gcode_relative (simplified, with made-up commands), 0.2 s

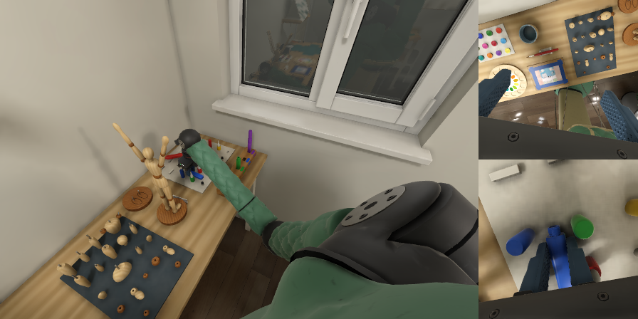R 787 -253 806, 16 8 -98, 43 -90 0, 21. L 563 310 1410, 0 0 -100, 0 -100 0, 110. Base. Head -37 43. Camera 128 -46 1512, 58 -43 -69, -60 -80 1

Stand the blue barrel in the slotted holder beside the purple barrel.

T1 G91 G1 X0.1 Y-0.6 Z3.5 A0.0 B0.0 C0.0 S17.3
